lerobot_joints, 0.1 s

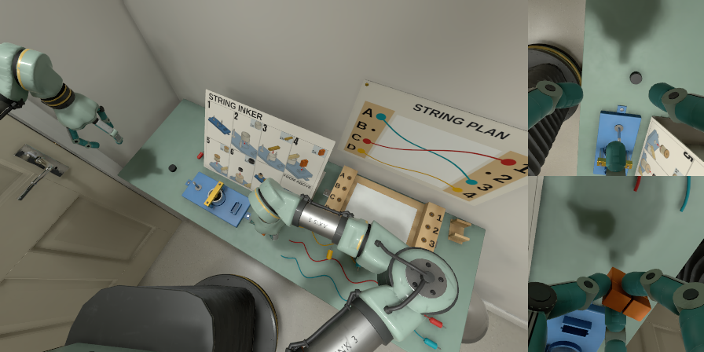R joints 93 57 -99 124 -118 95 72, 404 -245 91, -1 9 -100, -83 56 5, 14, tips 0 -13 145, 13 7 146, -14 8 145. L joints 109 29 -98 66 -116 120 8, 602 227 258, 0 0 -100, 98 21 0, 60, tips 0 38 146, 33 -19 146, -33 -19 147. Torso joints 327. Base. Camera 250 -300 793, 41 10 -91, 7 -99 -8
{"right_j1.pos": 93.3, "right_j2.pos": 57.1, "right_j3.pos": -99.1, "right_j4.pos": 123.8, "right_j5.pos": -118.4, "right_j6.pos": 94.8, "right_j7.pos": 71.9, "right_grip.pos": 10, "right_thumb_x.pos": 0.0, "right_thumb_y.pos": -13.5, "right_thumb_z.pos": 145.5, "right_index_x.pos": 12.7, "right_index_y.pos": 6.8, "right_index_z.pos": 145.6, "right_middle_x.pos": -14.5, "right_middle_y.pos": 7.9, "right_middle_z.pos": 145.3, "left_j1.pos": 108.7, "left_j2.pos": 29.0, "left_j3.pos": -98.4, "left_j4.pos": 65.8, "left_j5.pos": -116.5, "left_j6.pos": 120.0, "left_j7.pos": 8.0, "left_grip.pos": 42, "left_thumb_x.pos": 0.0, "left_thumb_y.pos": 37.9, "left_thumb_z.pos": 146.3, "left_index_x.pos": 32.9, "left_index_y.pos": -19.1, "left_index_z.pos": 146.4, "left_middle_x.pos": -33.0, "left_middle_y.pos": -19.2, "left_middle_z.pos": 146.6, "t1.pos": 327.2, "forward.pos": 0.0, "left.pos": 0.0, "turn_left.pos": 0.0}

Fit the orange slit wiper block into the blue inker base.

{"right_j1.pos": 92.8, "right_j2.pos": 46.3, "right_j3.pos": -98.3, "right_j4.pos": 115.5, "right_j5.pos": -116.1, "right_j6.pos": 91.9, "right_j7.pos": 69.9, "right_grip.pos": 0, "right_thumb_x.pos": 0.0, "right_thumb_y.pos": -5.4, "right_thumb_z.pos": 141.6, "right_index_x.pos": 0.9, "right_index_y.pos": 1.0, "right_index_z.pos": 139.4, "right_middle_x.pos": -2.9, "right_middle_y.pos": 2.0, "right_middle_z.pos": 139.5, "left_j1.pos": 108.8, "left_j2.pos": 29.0, "left_j3.pos": -98.4, "left_j4.pos": 65.8, "left_j5.pos": -116.4, "left_j6.pos": 120.1, "left_j7.pos": 7.9, "left_grip.pos": 42, "left_thumb_x.pos": 0.0, "left_thumb_y.pos": 37.9, "left_thumb_z.pos": 146.2, "left_index_x.pos": 33.1, "left_index_y.pos": -19.6, "left_index_z.pos": 146.3, "left_middle_x.pos": -32.2, "left_middle_y.pos": -18.6, "left_middle_z.pos": 146.5, "t1.pos": 326.4, "forward.pos": -0.1, "left.pos": 0.2, "turn_left.pos": 0.0}
